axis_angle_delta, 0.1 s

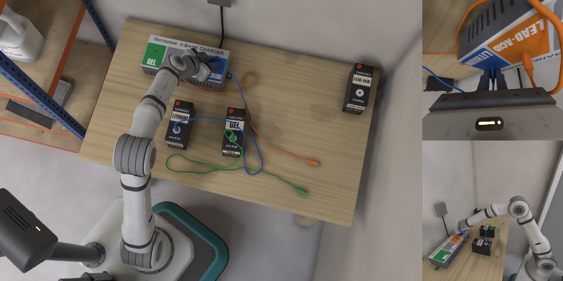R 700 202 98, 66 -16 -73, 23 97 -1, 14. Base. Camera 188 -281 1538, 19 21 -96, 61 -79 -6

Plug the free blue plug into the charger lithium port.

position: 0.0 0.0 0.0; rotation: 0.43 -0.88 0.21 0.1; gripper: 2.4
base: 0.0 0.0 0.0
